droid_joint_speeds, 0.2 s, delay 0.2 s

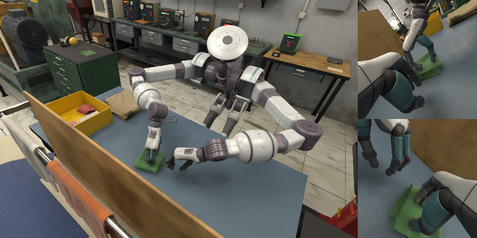R joints 124 37 -87 102 59 -65 50, 826 -17 40, 2 1 -100, 93 37 2, 43, tips 21 26 153, 30 89 155, 6 89 155. L joints 125 52 -90 96 114 -43 -32, 815 130 65, 9 -22 -97, -41 88 -24, 25, tips 21 -36 153, 30 -81 154, 6 -81 155. Torso joints 266. Base. Camera 1312 462 825, -65 -45 -61, -60 80 5

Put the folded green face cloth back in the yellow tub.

[-0.03, -0.01, -0.01, -0.02, -0.03, 0.02, 0.00, 0.64, 0.000, 0.000, 0.000, 0.000, 0.000, 0.000, 0.000, 0.000, 0.000, 0.00, -0.01, 0.00, -0.01, 0.01, 0.00, -0.01, 0.79, 0.000, 0.000, 0.000, 0.000, 0.000, 0.000, 0.000, 0.000, 0.000, 0.000, 0.000, 0.000, 0.00]
